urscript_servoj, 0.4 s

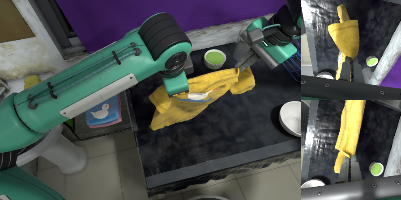R joints 108 41 -79 114 -75 89 -36, 507 -105 1103, 19 24 -95, 90 35 27, 2. L joints 112 39 -82 116 104 -86 -14, 501 88 1103, 23 -22 -95, 97 -3 24, 3. Torso joints 541. Base. Camera 205 209 1536, 52 -9 -85, -25 -97 -6
servoj([1.8841, 0.7168, -1.3753, 1.9954, -1.3150, 1.5463, -0.6242]) # right
rq_move(250) # right
servoj([1.9485, 0.6828, -1.4389, 2.0216, 1.8080, -1.5009, -0.2415]) # left
rq_move(247) # left
set_torso([0.541])
set_base([0.000, 0.000, 0.0000])

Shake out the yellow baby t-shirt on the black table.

servoj([1.9637, 0.6888, -1.3869, 1.9146, -1.2873, 1.5821, -0.4649]) # right
rq_move(252) # right
servoj([1.9909, 0.6504, -1.4169, 1.9149, 1.8404, -1.5608, -0.2878]) # left
set_torso([0.540])
set_base([0.000, 0.000, -0.0001])
